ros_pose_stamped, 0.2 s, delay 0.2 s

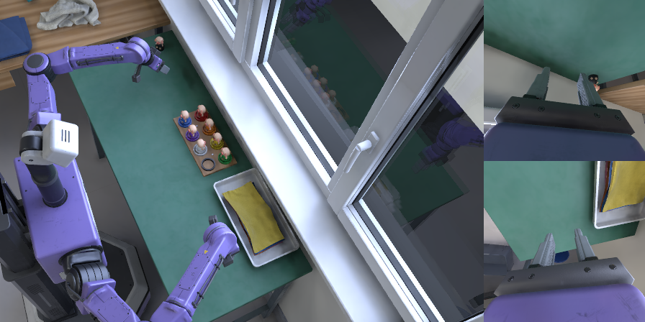R 469 -289 872, 14 2 -99, 99 10 14, 40. L 528 538 841, 47 25 -85, -50 87 -2, 55. Base. Camera 167 -734 2410, 28 42 -86, 92 -38 11
right_pose: {position: {x: 0.4690, y: -0.2886, z: 0.8724}, orientation: {x: 0.670, y: 0.739, z: 0.054, w: 0.045}}
right_gripper: {position: 0.0399}
left_pose: {position: {x: 0.5280, y: 0.5377, z: 0.8413}, orientation: {x: -0.251, y: 0.928, z: 0.063, w: 0.269}}
left_gripper: {position: 0.0545}
base: {forward: 0.0000, left: 0.0000, turn_left: 0.000}

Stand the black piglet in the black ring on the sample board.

right_pose: {position: {x: 0.4691, y: -0.2887, z: 0.8723}, orientation: {x: 0.670, y: 0.739, z: 0.053, w: 0.045}}
left_pose: {position: {x: 0.5434, y: 0.6272, z: 0.8365}, orientation: {x: -0.331, y: 0.902, z: 0.093, w: 0.260}}
